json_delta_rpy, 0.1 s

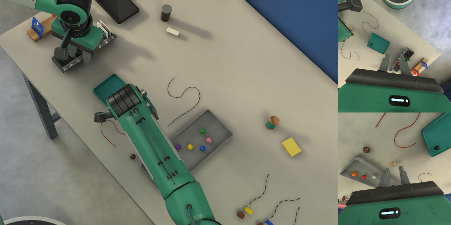R 565 171 47, 33 -10 -94, 26 96 -1, 27. L 468 380 199, 0 1 -100, -56 83 1, 30. Camera 282 -144 1099, 31 28 -91, 85 -51 13

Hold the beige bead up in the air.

{"right": {"position": {"x": 1.8, "y": -0.8, "z": -8.4}}}
